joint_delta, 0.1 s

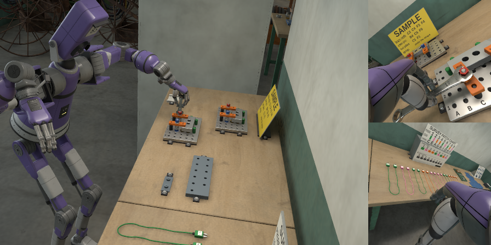R joints 137 93 -70 124 -97 101 -132, 375 -406 318, 0 0 -100, 92 -38 0, 96, tips 15 -12 123, 21 106 124, 4 106 125, -13 107 122. L joints 129 108 -110 119 55 -54 47, 395 503 85, 5 1 -100, -90 -42 -5, 13, tips 15 -33 125, 24 -61 126, 6 -61 125, -11 -43 55. Torso joints 426. Base. Camera 1193 -1091 954, -38 79 -48, 88 47 7

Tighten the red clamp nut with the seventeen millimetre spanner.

Rt500500500 L488487512457572547385487t502483495i499508497m500508497r500500500 B500500500
